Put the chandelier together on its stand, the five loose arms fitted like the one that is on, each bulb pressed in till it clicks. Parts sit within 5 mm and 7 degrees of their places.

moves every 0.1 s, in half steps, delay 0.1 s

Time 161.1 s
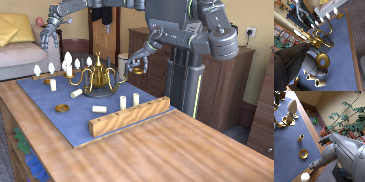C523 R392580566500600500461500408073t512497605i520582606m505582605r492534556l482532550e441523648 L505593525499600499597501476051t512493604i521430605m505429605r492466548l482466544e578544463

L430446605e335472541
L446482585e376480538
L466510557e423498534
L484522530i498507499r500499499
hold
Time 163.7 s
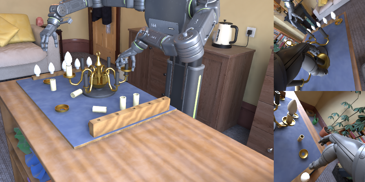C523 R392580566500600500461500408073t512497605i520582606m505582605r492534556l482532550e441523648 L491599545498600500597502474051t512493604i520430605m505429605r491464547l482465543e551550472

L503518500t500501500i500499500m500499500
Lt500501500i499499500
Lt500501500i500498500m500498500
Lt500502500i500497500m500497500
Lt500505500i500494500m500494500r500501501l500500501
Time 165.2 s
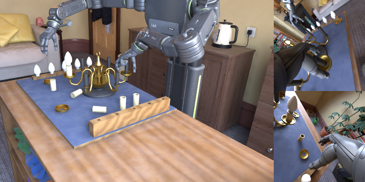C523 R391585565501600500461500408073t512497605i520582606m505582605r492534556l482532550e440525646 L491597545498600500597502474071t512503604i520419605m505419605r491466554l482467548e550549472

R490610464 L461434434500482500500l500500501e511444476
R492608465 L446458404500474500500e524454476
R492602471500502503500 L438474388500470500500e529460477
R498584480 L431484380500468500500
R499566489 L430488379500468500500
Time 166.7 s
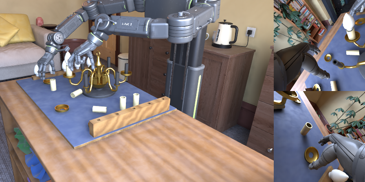C523 R388615557500600500461500408073t512497605i520582606m505582605r492534556l482532550e436537631 L444581492500600500595500530073t512503604i520418605m505418605r492466556l482467549e539533474

L407492450497476500500
L430494463497480500500
L459496478
hold
hold
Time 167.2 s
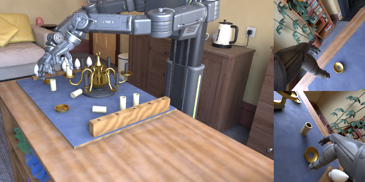C523 R388615557500600500461500408073t512497605i520582606m505582605r492534556l482532550e436537631 L427580483501600500589499545073t512503604i520418605m505418605r492466556l482467549e523532487

hold
L502500501
hold
hold
R503516500
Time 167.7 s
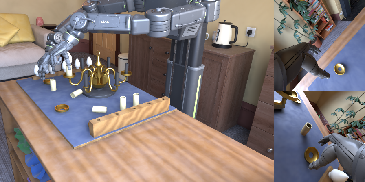C523 R388615557500600500461500408073t512497605i520582606m505582605r492534556l482532550e436537631 L425580482500600500589500546073t512503604i520418605m505418605r492466556l482467549e522532489

R504534501t500502500i500498500m500498500
R504546501t500505500i500496500m500495500
R504546501
R503532500t500504500i500497500m500495500
Rt500504500i500497500m500495500
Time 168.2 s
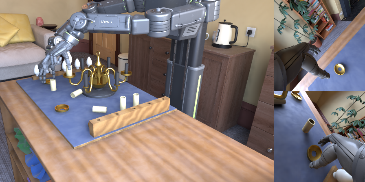C523 R388621557500600500461500408065t513501605i520579606m505578605r492534556l482532550e437540629 L425580482500600499589500546073t512503604i520418605m505418605r492466556l482467549e522532489

Rt500504500i500497500m500495500
Rt500504500i500497500m500495500
Rt500504500i500497500m500495500
Rt500504500i500497500m500498500
Rt500499500i500497500m500501500
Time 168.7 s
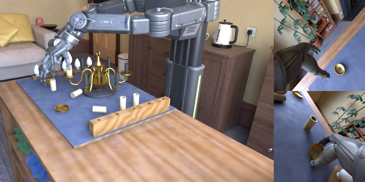C523 R388624557500600500461500408055t513505605i520574606m505571606r492534556l482532550e437542628 L425580482500600499589500546073t512503604i520418605m505418605r492466556l482467549e522532489

Ri500496500
Rt499500500i500501500m500499500
Rt500506500i500501500m500497499r500500499l500501499
R504494501t500511500i500497500m500495499r500500497l500500498
R504478501t501513500i500495500m500494499e494484498
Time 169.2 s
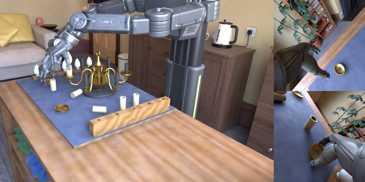C523 R388624557500600500461500408054t512506605i520573606m505571605r492534555l482533550e437542628 L425580482500600499589500546073t512503604i520418605m505418605r492466556l482467549e522532489

R510456500m500493499l501500498
R527428501t500512499i499494500m500492499r500500498l501500498
R550406504t500511499r500500498
R573390507498502499500i499496500r500500498l500500498
R589384509r500500498l500500498
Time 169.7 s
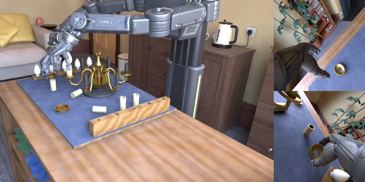C523 R392613557500600500461500408051t513507605i520571606m505571605r492534552l483533547e436535632 L425580482500600500589500546073t512503604i520418605m505418605r492466556l482467549e522532489

R599384509
R607390510500502497500t500512499r500500498l500500498
R615398509500504497500
R622408509
R629424510r499501498l500501499
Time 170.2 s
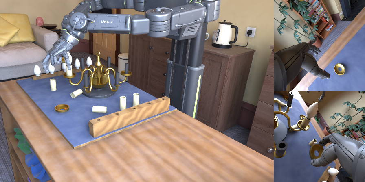C523 R412591559500600499459499409051t513508605i520571606m505571605r492534549l482533544e441525648 L425580482500600500589500546073t512503604i520418605m505418605r492466556l482467549e522532489

R627444510500502497500
R601478508
R569510506
R539520502
hold
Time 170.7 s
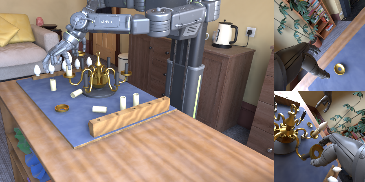C523 R431585561501600499458499409051t513508605i520571606m505571605r491535548l482534543e445524656 L425580482500600499589500546073t512503604i520418605m505418605r492466556l482467549e522532489

hold
hold
hold
hold
R506500499497500500500
R508502499
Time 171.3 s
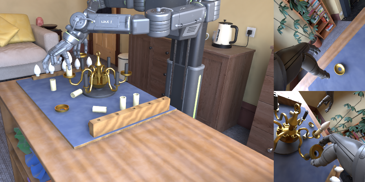C523 R433586561502600499458500409051t513508605i520571606m505571605r491535548l482534543e445524656 L425580482500600499589500546073t512503604i520418605m505418605r492466556l482467549e522532489

R510508500497500500500
R507512501t499511499i500497500r500501499l500501500
R506514499
R503512500
R503508500
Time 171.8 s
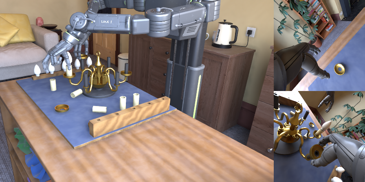C523 R434588560502600497458498409051t512508605i520570606m505571605r491535547l482535543e446525656 L425580482500600499589500546073t512503604i520418605m505418605r492466556l482467549e522532489

hold
hold
hold
R503516500
R503534500
R504552498
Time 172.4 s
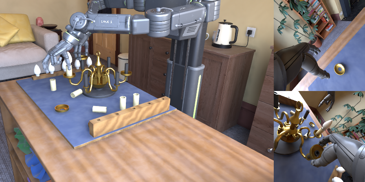C523 R434590560502600497458498409051t512507604i520570606m505571605r491535547l482535543e445525655 L425580482500600499589500546073t512503604i520418605m505418605r492466556l482467549e522532489

R506560499
R506556499
R506546499t500509500i500498500m500494500r500501500e489508481
R504528498497500500500t500503500i500499500m500498500r500501500
R503516500t500499500i500501500m500501500r500499500
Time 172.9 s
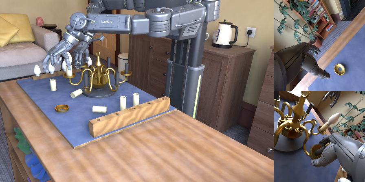C523 R434600560502600497458498409051t512507605i520570606m505571605r491536547l482535543e444528652 L425580482500600499589500546073t512503604i520418605m505418605r492466556l482467549e522532489

Rt500499500i500502500r500499500
Rt500498500i500502500m500502500
R503498500t500498500i500503500m500502500
Rt500494500i500506500m500505500r500500501l500500501
Rm500505500r500498502l500499503
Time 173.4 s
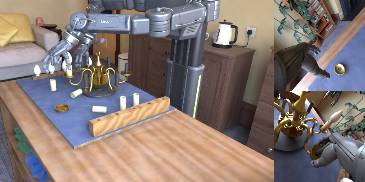C523 R434603560502600496458497409057t512504605i520574606m505574606r492535547l482535543e443528652 L425580482500600499589500546073t512503604i520418605m505418605r492466556l482467549e522532489

Rr500499505
Ri500502500r500499504l501499504
Rt501499500l501499503
R503496500r500500502l501499503
R503478500r500500502
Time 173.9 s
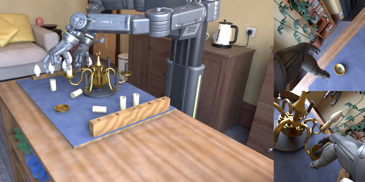C523 R434602560502600496458497409067t512499605i520579606m505579606r492533552l482533548e443528652 L425580482500600499589500546073t512503604i520418605m505418605r492466556l482467549e522532489

R503458500
R504430501r500500502l500500501
R505412507500498500500t500497500i500503500m500503500
R511410534500490500500
R517422566502480501500t500498500
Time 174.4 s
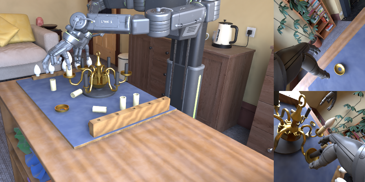C523 R434592561502600496458497409071t513497605i520581606m505580606r492533555l482532550e445526654 L425580482500600499589500546073t512503604i520418605m505418605r492466556l482467549e522532489

R524458595502472501500
R530494615502466501500
R531528619502464501500
R531550619502464501500e588496569
R528564616503464502500e575494556
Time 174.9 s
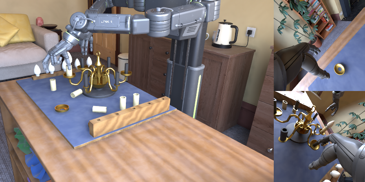C523 R438587580501600497477498403073t513496605i520582606m505582606r492533555l482532550e459523671 L425580483500600499589500546073t512503604i520418605m505418605r492466556l482467549e522532489

R528572613503466502500e567494545
R526576612503466502500e558494536
R528576611503466502500e552498528
R525578604502468501500e540504521
R522576591502472501500e527514511
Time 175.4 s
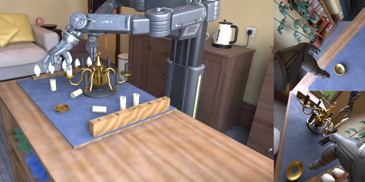C523 R443602602501600499500499400073t513496605i520582606m505582606r492533555l482532550e473522681 L425580482500600500589500546073t512503604i520418605m505418605r492466556l482467549e522532489

R518570568502478501500
R512560543
R507540521
hold
hold
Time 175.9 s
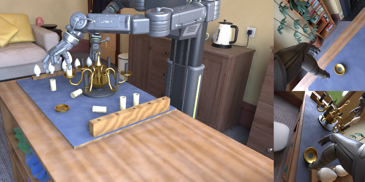C523 R445614613500600499512499401073t513496605i520582606m505582606r492533555l482532550e476525682 L425580482500600499589500546073t512503604i520418605m505418605r492466556l482467549e522532489

hold
hold
R503518500
R503536500t500503500i500499500m500498500e465498483
R503546500t500505500i500497500m500496500e454500474
R502546501e453498473
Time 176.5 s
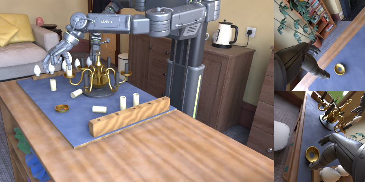C523 R446617613500600500512500401072t513497605i520582606m505581606r492533555l482532550e474525681 L425580482500600499589500546073t512503604i520418605m505418605r492466556l482467549e522532489

R502532501t500504500i500497500m500496500
Rt500504500i500497500m500495500
R503506500t500504500
Rt500504500i500497500m500495500e489494494
Rt500504500m500495500
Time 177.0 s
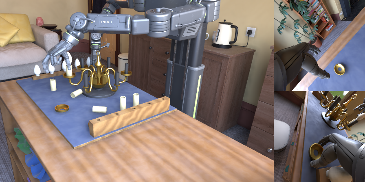C523 R445623614500600500512500401059t513504605i520577606m505574606r492533555l482532550e468525678 L425580482500600499589500546073t512503604i520418605m505418605r492466556l482467549e522532489

Rt500504500i500497500m500495500
Rt500499500m500500499
Ri500497500
hold
Ri500498499
Ri500497500
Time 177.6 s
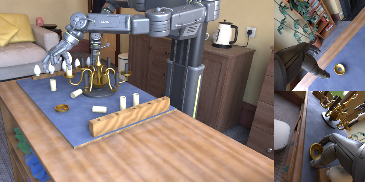C523 R445624614500600500512500401055t513504605i520572606m505572605r492533555l482532550e467524677 L425580482500600499589500546073t512503604i520418605m505418605r492466556l482467549e522532489

Ri500496500
Rt500501500i500499500
Rt500507500i500498500m500497500r500500499l500500499
Rt500512500i499496500m500495500r500500498l500500498
Rt500513500i499494500m500494500r500500497l501500498
Rl501500498
Rt501512499i499492499m500494499r500500498l501501498
R503498500r500500498
R503494500r500500498l500500498
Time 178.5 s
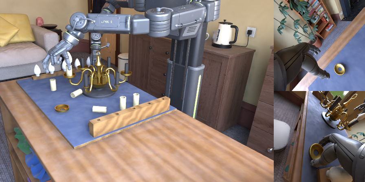C523 R445624614500600500512500401051t513506605i520570605m505570605r492533552l483533547e467524677 L425580482500600499589500546073t512503604i520418605m505418605r492466556l482467549e522532489

R503480500
R505462497500498500500i500494500r500500498l500500498
R512440481500492500500
R521420463500484500500
R529406444499474502500r500501499l500501499
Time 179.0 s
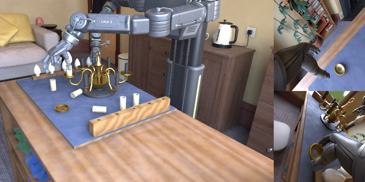C523 R446617612500600500514500401051t513506605i520570605m505570605r492533549l482533544e469522679 L425580482500600499589500546073t512503604i520418605m505418605r492466556l482467549e522532489

R534398430499468502500
R540398422499464502500
R543400416499462502500r500501499l500501499
R546404412499460502500
R548410406499460502500
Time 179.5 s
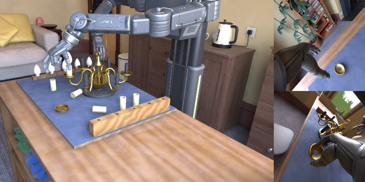C523 R453598598499600499536499407051t513506605i520570605m505570605r492535548l482535543e469519679 L425580482500600499589500546073t512503604i520418605m505418605r492466556l482467549e522532489

R552420401499458502500
R554432395499456502500r499501499
R554450395497456500500
R551466400497458500500
R539494424498468499500
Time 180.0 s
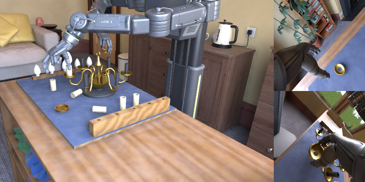C523 R463584578499600498561499421051t513506605i520570605m505570605r491536547l482535543e456522668 L425580482500600499589500546073t512503604i520418605m505418605r492466556l482467549e522532489

R528516451498480499500
R516522477
hold
R504506498499498502500
hold
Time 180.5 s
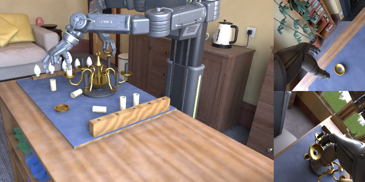C523 R467586570500600498570499429051t513506604i520570605m505570605r491536547l482535543e447526657 L425580482500600499589500546073t512503604i520418605m505418605r492466556l482467549e522532489

hold
hold
R503500500
R503504500499500502500
R503508500
R504512498
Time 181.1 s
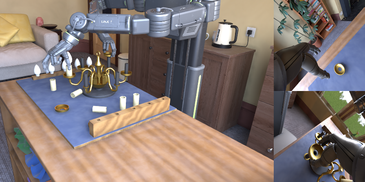C523 R467587570499600497571499429051t513506604i520570605m505570605r491536547l482535543e447526657 L425580482500600499589500546073t512503604i520418605m505418605r492466556l482467549e522532489

R504514498
R503514500
hold
hold
hold
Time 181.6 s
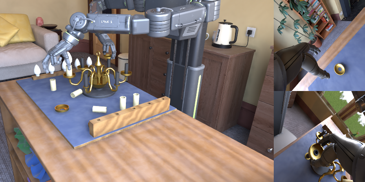C523 R467589569499600497571499429051t513506605i520570605m505570605r491536547l482535543e446527657 L425580482500600499589500546073t512503604i520418605m505418605r492466556l482467549e522532489

hold
R503516500
R503534500
R504552498
R502560497
R503556500e489512481
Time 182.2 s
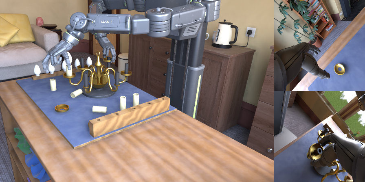C523 R467595569499600497571499429051t513506604i520570605m505570605r491536547l482535543e446528656 L425580482500600499589500546073t512503604i520418605m505418605r492466556l482467549e522532489

R503546500t501509500i499495500m500496500
R503530500t500503500i500498500m500499500
Rt500499500i500501500m500501500
Rt500499500i500501500m500501500
Rt500498500i500502500m500502500
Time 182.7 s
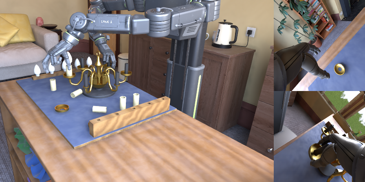C523 R467603569499600497571499429054t513505604i520571605m505571605r491536547l482535543e444530653 L425580482500600499589500546073t512503604i520418605m505418605r492466556l482467549e522532489

Rt500498500i500503500m500502500
Rt500495500i500506500m500506500r500499501l500500501
Ri500506500m500506500r500498503
Rm500505500r500499505l500498504
Rl500499503
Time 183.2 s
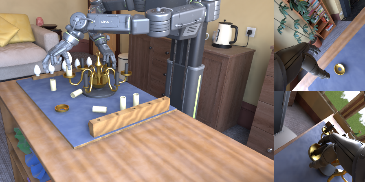C523 R467603569499600497571499429065t513500605i520578606m505578605r491534549l481535544e444530653 L425580482500600499589500546073t512503604i520418605m505418605r492466556l482467549e522532489

Rr500500502l501499504
R503496500r500500502l501499503
R503478500
R503456500t500497500i500503500m500503500r500500502
R503426500r500500502l500500501
